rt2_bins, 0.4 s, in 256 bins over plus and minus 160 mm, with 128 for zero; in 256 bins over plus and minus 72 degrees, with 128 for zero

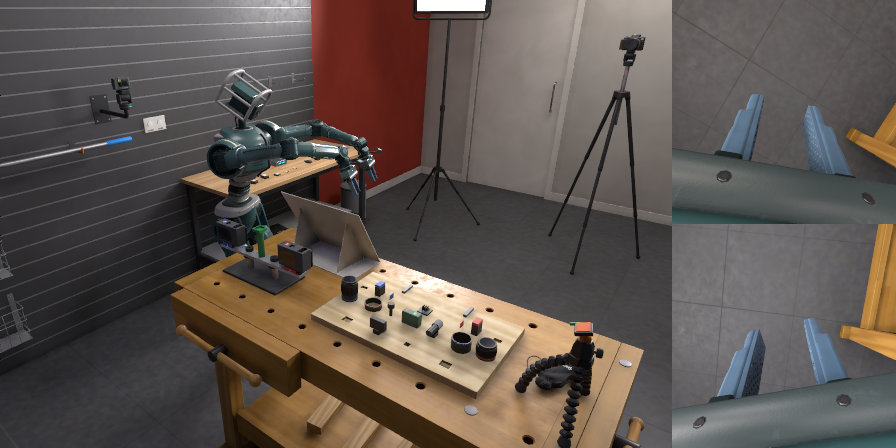R 590 72 150, 40 -2 -92, -3 -100 1, 37. L 603 393 115, 40 -1 -92, -3 -100 0, 37. Base. Camera 1193 -2106 969, -28 87 -40, 95 31 -1

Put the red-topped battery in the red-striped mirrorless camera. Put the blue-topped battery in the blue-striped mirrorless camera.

0 128 128 128 128 128 128 170 128 128 128 128 128 128 170 135 134 126
